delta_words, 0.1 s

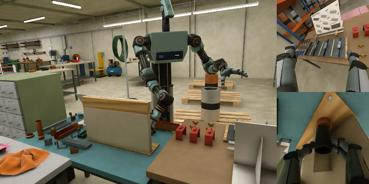R 12 504 1086, -59 80 -7, 14 2 -99, 37, tips 0 -27 145, 12 27 146, -12 28 146. L 612 248 1199, 4 39 -92, -84 52 18, 126, tips 0 75 145, 12 -74 147, -12 -74 147. Base. Camera 614, -1 23 97, 100 6 0

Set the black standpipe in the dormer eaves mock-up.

R down 1 near 1 close 14t500525492i500481494m500480493 L right 0 B500500500
